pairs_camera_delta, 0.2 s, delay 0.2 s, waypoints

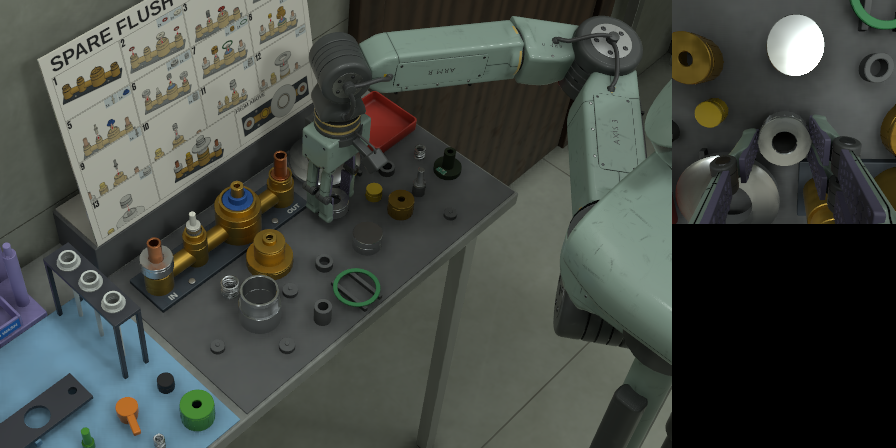R -4 -41 1622, -4 65 76, -69 53 -48, 43. Camera 1246, 4 -65 -76

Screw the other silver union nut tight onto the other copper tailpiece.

position x=-27 y=-67 z=-63 rotation rx=+0.8 ry=-14.8 rz=-17.4 grip=-10
